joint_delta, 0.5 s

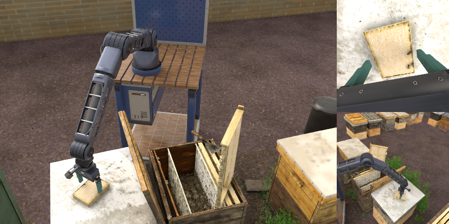R joints -1 66 -9 67 11 48 12, 1045 -143 370, 0 0 -100, -37 -93 0, 110. Camera 1926 391 1499, -79 -14 -59, -18 98 0

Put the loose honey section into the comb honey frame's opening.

R501516502494501489500500
